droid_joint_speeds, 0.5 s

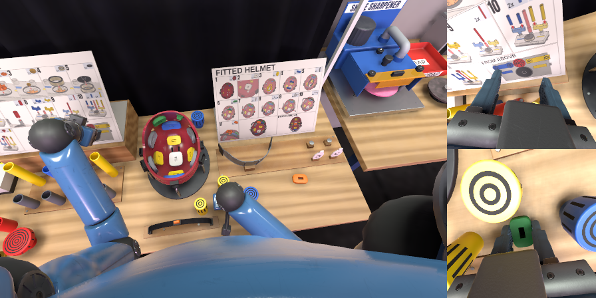R joints -43 -17 121 -7 -96 44, 298 -52 20, 18 -1 -98, -5 -100 0, 33. L joints 18 7 128 0 -96 -42, 531 363 235, 61 19 -77, -26 -86 -43, 62. Torso joints 677. Base. Head -8 61. Camera 95 -9 805, 48 -7 -88, -14 -99 0

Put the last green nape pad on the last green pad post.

[-0.10, -0.01, 0.48, -0.08, -0.18, 0.34, 1.00, -0.20, 0.22, -0.10, 0.56, -0.37, 0.75, 0.34, 0.000, 0.000, 0.000, 0.000, 0.00, 0.00]
